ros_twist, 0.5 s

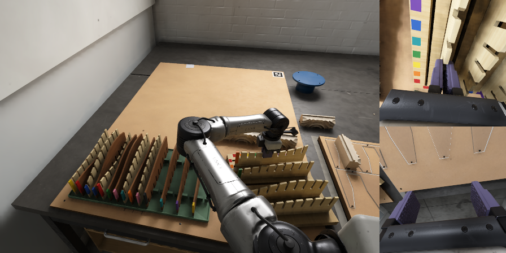R 379 -360 220, 0 0 -100, 0 -100 0, 94. L 539 172 92, 1 -5 -100, -97 -25 0, 6. Camera -130 357 756, 75 16 -64, 20 -98 -1

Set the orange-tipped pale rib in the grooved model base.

right_twist: {linear: {x: 0.000, y: 0.000, z: 0.000}, angular: {x: 0.00, y: 0.00, z: 0.00}}
right_gripper: {position: 0.094}
left_twist: {linear: {x: 0.000, y: 0.007, z: -0.021}, angular: {x: 0.04, y: 0.01, z: 0.00}}
left_gripper: {position: 0.000}
